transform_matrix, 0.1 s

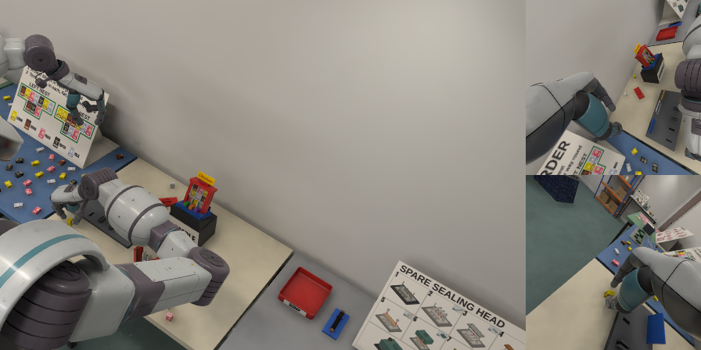R 456 298 39, 7 8 -99, -18 98 6, 11, tips 21 35 153, 24 79 155, 9 54 93. L 618 356 319, 0 0 -100, -76 65 0, 16, tips 22 -32 153, 23 -84 155, 9 -54 93. Base. Camera -224 -643 1274, 69 30 -66, 53 -83 17
right matrix: -0.981 -0.181 0.066 0.456 -0.176 0.981 0.077 0.298 -0.079 0.064 -0.995 0.039; gripper: 0.011; thumb: 0.021 0.035 0.153; index: 0.024 0.079 0.155; middle: 0.009 0.054 0.093
left matrix: -0.646 -0.764 -0.004 0.618 -0.764 0.646 -0.001 0.356 0.004 0.003 -1.000 0.319; gripper: 0.016; thumb: 0.022 -0.032 0.153; index: 0.023 -0.084 0.155; middle: 0.009 -0.054 0.093
base: 0.000 0.000 0.000

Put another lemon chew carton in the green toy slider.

right matrix: -0.981 -0.181 0.068 0.456 -0.176 0.981 0.079 0.299 -0.081 0.065 -0.995 0.032; gripper: 0.005; thumb: 0.021 0.039 0.153; index: 0.023 0.074 0.155; middle: 0.009 0.054 0.092
left matrix: -0.646 -0.764 -0.004 0.618 -0.764 0.646 -0.001 0.356 0.004 0.002 -1.000 0.319; middle: 0.009 -0.055 0.092
